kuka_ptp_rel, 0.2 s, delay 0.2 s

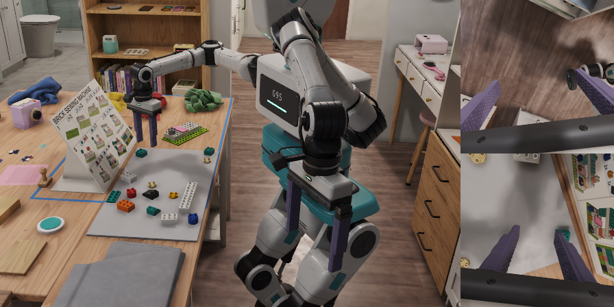R joints 71 86 -75 100 88 -86 -13, 386 -498 99, 0 -1 -100, 46 -89 1, 60. L joints 143 -10 117 103 40 71 110, 354 471 287, 0 0 -100, 0 -100 0, 128. Torso joints 302. Base. Camera 838 1064 861, -41 -79 -45, -89 45 1

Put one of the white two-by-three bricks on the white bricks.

R: PTP_REL {A1 -0.40, A2 -7.65, A3 0.33, A4 -4.43, A5 -1.49, A6 -0.08, A7 2.69}
